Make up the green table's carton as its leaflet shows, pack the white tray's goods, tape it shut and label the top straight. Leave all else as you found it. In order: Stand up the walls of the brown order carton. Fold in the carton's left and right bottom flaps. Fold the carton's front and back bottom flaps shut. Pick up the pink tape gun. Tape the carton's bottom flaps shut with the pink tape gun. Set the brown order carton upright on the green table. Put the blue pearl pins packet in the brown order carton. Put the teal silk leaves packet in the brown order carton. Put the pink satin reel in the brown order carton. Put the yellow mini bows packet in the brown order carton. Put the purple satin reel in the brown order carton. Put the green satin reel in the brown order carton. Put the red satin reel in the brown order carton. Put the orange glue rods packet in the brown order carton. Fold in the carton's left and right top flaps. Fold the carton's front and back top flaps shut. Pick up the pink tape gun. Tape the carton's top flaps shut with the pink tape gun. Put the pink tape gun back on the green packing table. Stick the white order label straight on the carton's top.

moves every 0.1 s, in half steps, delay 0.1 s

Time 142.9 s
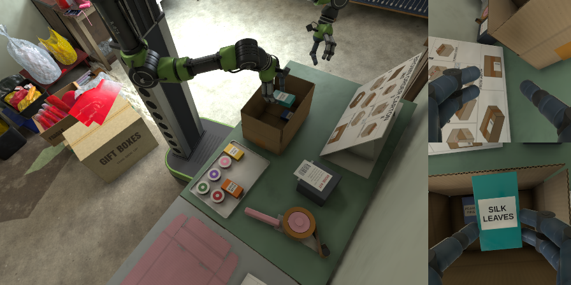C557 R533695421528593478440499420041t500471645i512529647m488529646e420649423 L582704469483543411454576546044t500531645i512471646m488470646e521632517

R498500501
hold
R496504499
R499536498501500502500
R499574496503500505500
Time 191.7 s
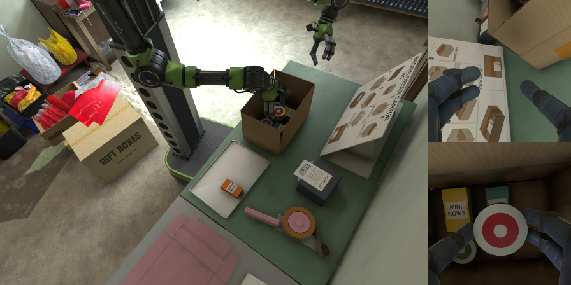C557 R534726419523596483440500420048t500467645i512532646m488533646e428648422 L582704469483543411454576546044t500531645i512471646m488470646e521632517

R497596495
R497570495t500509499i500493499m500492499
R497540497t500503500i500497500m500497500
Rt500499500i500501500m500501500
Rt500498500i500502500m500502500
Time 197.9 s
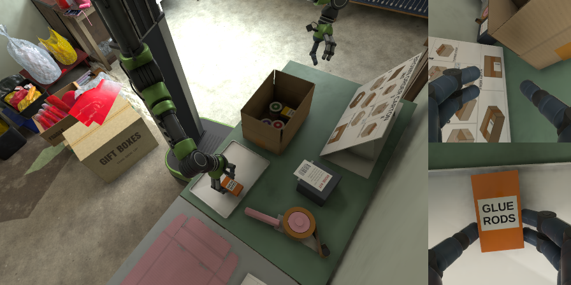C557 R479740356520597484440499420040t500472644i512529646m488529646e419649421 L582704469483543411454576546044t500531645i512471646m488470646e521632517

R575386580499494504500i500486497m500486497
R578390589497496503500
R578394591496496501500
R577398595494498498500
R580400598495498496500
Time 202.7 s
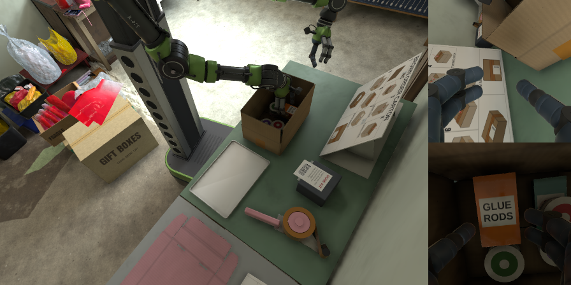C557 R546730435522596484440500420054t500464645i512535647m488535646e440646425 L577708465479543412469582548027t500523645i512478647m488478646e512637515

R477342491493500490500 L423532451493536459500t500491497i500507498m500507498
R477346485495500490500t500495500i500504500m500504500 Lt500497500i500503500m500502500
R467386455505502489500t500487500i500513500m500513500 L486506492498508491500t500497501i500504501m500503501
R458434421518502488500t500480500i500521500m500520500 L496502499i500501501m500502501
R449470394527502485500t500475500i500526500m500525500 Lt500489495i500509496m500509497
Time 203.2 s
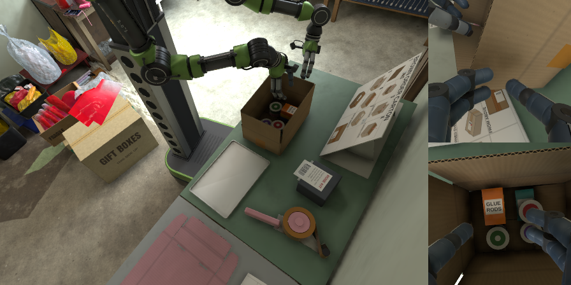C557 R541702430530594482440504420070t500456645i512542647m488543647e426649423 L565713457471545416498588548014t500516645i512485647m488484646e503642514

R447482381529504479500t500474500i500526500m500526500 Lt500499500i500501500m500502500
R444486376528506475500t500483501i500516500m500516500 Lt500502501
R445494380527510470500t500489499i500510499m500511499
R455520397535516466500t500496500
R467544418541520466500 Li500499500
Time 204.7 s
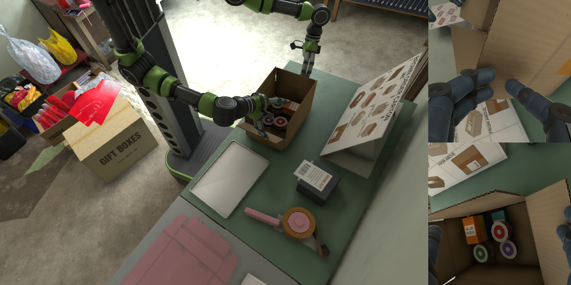C557 R527704398557582508440548436126t500425646i512576646m488572647e413649426 L565713457471545416498588548011t500515646i512487646m488486646e503642514

Ri500484505
R510510522507498498500i500484505m500504498 L507498512500498500500
R527512545509494496500m500505498 L518498532500496500500i500497501
R532512555511494497500i500484505 L524498540500494500500
R525512545i500483505m500507497 L516500530
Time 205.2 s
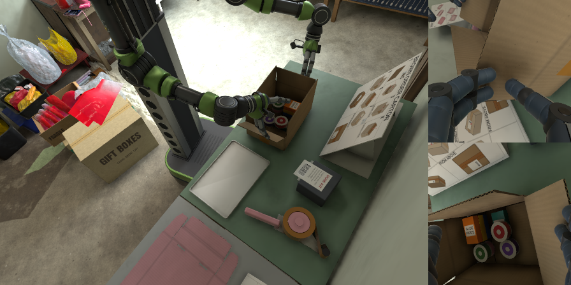C557 R530704400557582510441549436126t500425646i512576646m488570648e414649425 L567713460472545415497588548011t500515646i512488646m488486646e504641515

Rm500508497 Li500496502
Li500495502
Ri500482506m500509497
Ri500481506m500509496 Li500495502
R502510515i500480506 L501500504
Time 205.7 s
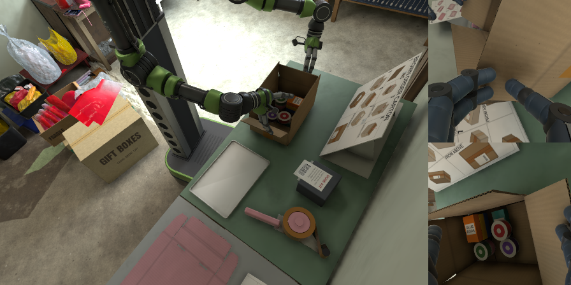C557 R532704404557581511441550437126t500425646i512577646m488571648e414649424 L568713463473545415497588548011t500515646i512487646m488486646e505641515

R519508537i500479506m500510495 L515500527i500494502
R535508558505496497500 L530498548
R534508556i500478507 L528498546500498500500
Rm500511496
Ri500477507m500512495
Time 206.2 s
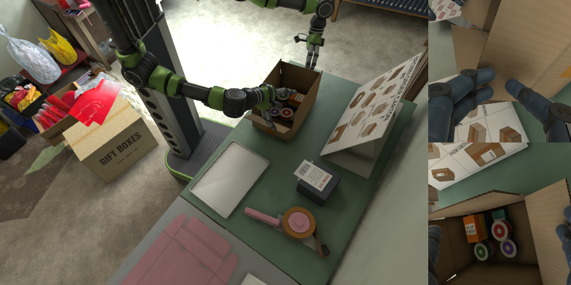C557 R536704410557581512442550436126t500425646i512577645m488572647e416649424 L573713469474545415496588548011t500515646i512486647m488486646e509639517

Ri500476507 Li500495501
Ri500475507
Ri500474507m500512494
R496502505i500474507 L503500505
R491490495i500473507m500513494 L510500517
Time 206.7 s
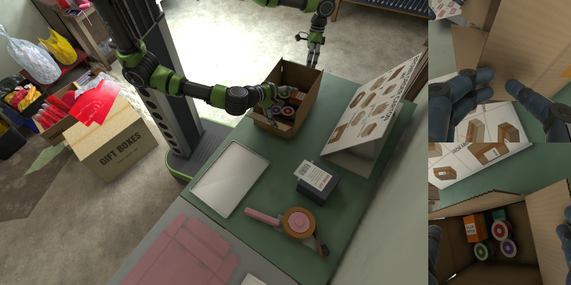C557 R537704410557581512442550436126t500425646i512577645m488572647e416649424 L573713470474546415496588548012t500515646i512486646m488486646e509639517

R487478488m500514494 L516500530
R483470480i500476506m500517493 L521498537i500497501
R483472479 L518498532i500501500
Ri500482504m500522490 Li500504499
R491490493i500483504m500523489
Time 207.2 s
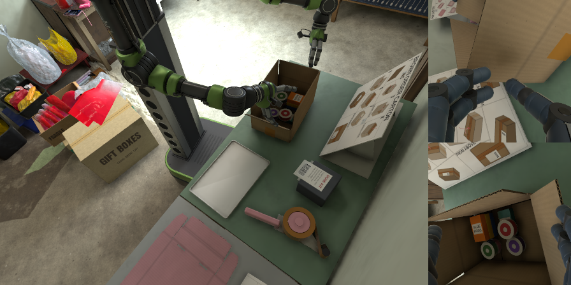C557 R535700407558581514443552437126t500425646i512569648m488567649e414649424 L577713476474545415496588548013t500515646i512482647m488486646e513637519

Rm500523489
Ri500484504m500524488
Rm500524488
Ri500484505m500524488
Ri500484505m500524488
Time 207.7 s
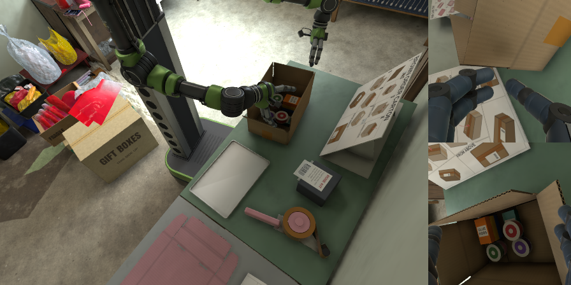C557 R534699407558580514443552437126t500425646i512572647m488571648e414649424 L577714476474545415496588548012t500515646i512485647m488486646e514637519

Ri500483505m500523488
Rm500522487
hold
R499490504500500500500
R504470509i500481505m500522488
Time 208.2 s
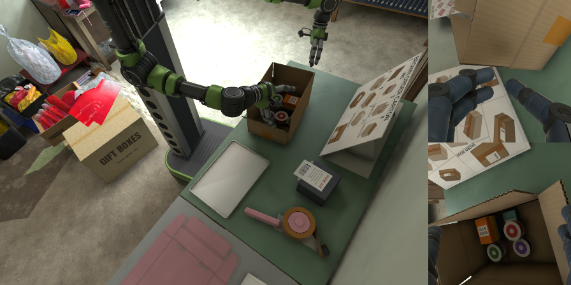C557 R534699407558580514443552437126t500425646i512575647m488574646e414649424 L577714476474545415496588548012t500515646i512485647m488486646e514637519

R505448512
R502434507
R499442502i500478506m500519489
R496462499m500518490
R496482499i500477506
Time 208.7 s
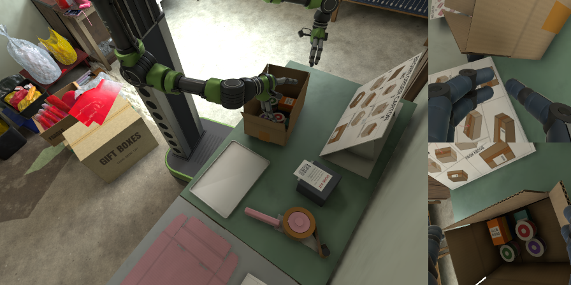C557 R535689408558580514442552437126t500425646i512576646m488576645e413649425 L577714476474545415496588548012t500515646i512485647m488486646e514637519

hold
Ri500477506m500517491
hold
Ri500477506m500517491
hold
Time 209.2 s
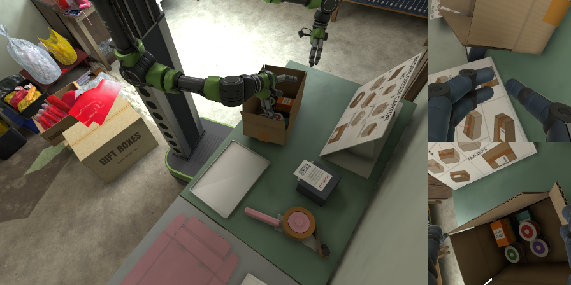C557 R535688408558580514442552437126t500425646i512575646m488576646e413649425 L577714476474545415496588548012t500515646i512485647m488486646e514637519

Ri500477506m500517491
L496494499501502498500t500499500
R495506494i500476506m500516491 L491472493500510492500i500502500m500501500
R493514490 L485448485503520484500
R492520485m500516491 L478442475503530476500i500501500
R490524483 L474450468504534472500
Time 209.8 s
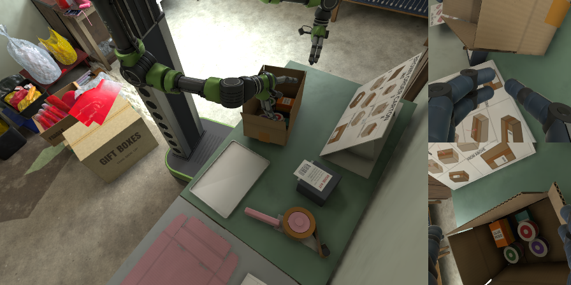C557 R535690407558580514442552437126t500425646i512573647m488574647e414649425 L576708474470548418507587549010t500514646i512487647m488487646e509639518

R490524483 L471464463502538471500
R490524483 L472472461502538471500
R490524483 L473476457502538471500
R492524483 L471480456503538470500
R493516488i500479506m500518491 L470480454503538470500
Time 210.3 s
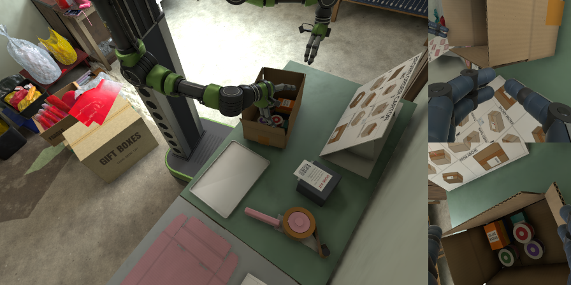C557 R533695404558580514442553437126t500425646i512573647m488573647e415649424 L570702466460557429538581544010t500514646i512487647m488487646e502642515

L468482453503538470500
L466482451503536470500
Ri500479505m500518491 L464482450503536470500
L462484450503536470500
L461484449501536469500
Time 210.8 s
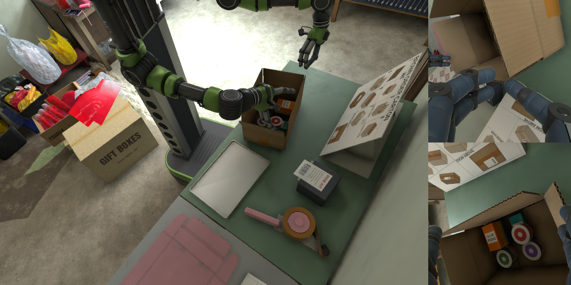C557 R533697403558580514442553437126t500425646i512573647m488574647e415649424 L563699457457568441565569532010t500514646i512487647m488487646e494644512

Ri500480505m500518490 L459486449501536469500
L457486448501536469500
L453486447501536467500
L451488446499536466500
L448490448499536466500
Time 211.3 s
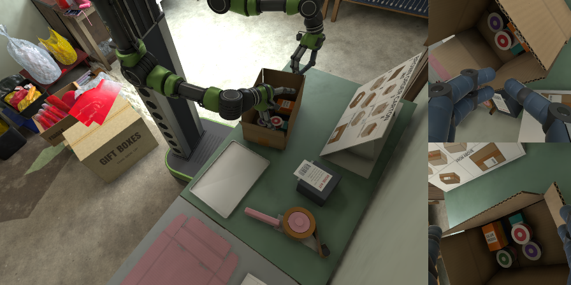C557 R533697403558580514442553437126t500425646i512573647m488574647e415649424 L554697446460578453585552513010t500514646i512487647m488487646e486647511

Rm500519490 L448492450499536468500
Ri500481504 L445496451499534468500
L445498453499534468500
L442502454499536468500
Ri500495501m500511494 L446502457500536471500
